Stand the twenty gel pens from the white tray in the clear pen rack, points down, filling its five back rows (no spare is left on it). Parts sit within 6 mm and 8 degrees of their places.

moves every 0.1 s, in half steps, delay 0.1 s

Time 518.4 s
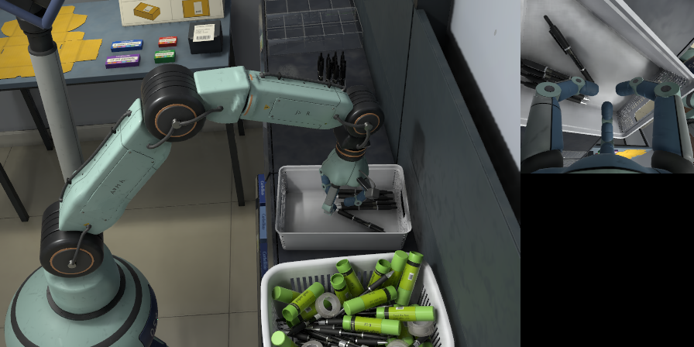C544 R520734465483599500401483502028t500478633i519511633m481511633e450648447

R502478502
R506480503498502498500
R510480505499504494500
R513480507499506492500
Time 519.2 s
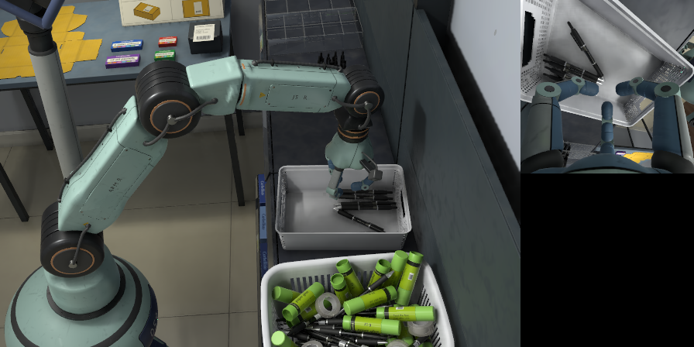C544 R525725468492600500401492508028t500478633i519511633m481511633e448646447

R515482512499506492500
R515482512499508492500
R513484509501506492500
R510488505501504494500
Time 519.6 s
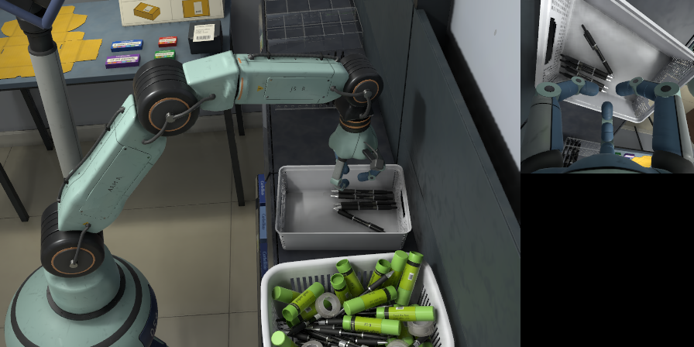C544 R529721470498600500401498513028t500478633i519511633m481511633e447646448

R508492503500504496500
R506496503
R502498502500500498500
hold
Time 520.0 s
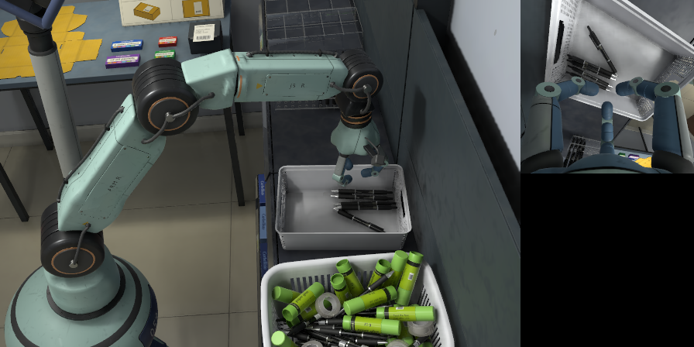C544 R530720471500600500401500515028t500478633i519511633m481511633e447646448

hold
hold
R505514494500502500500t500501499i498499499m502499499
R509530489500504500500t500503498i495497497m505497497
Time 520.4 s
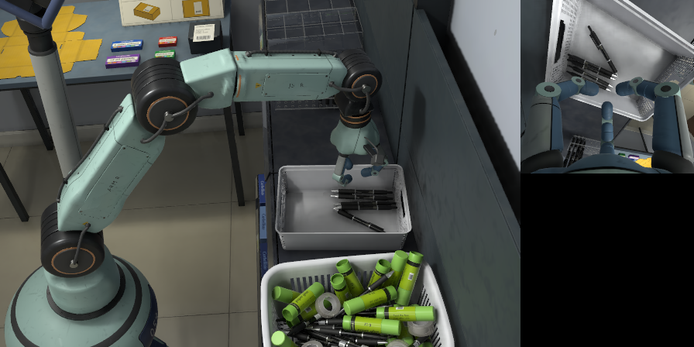C544 R530720471500600500401500515027t500478633i519511633m481511633e447646448

R516554484500506502500t500501500i498499499m502499499
R522574478500508502500t500503499i496498498m505498498
R525586476500510500500t500500501i500500501m500500501
R523586476500510498500t500503499i496498499m504498499
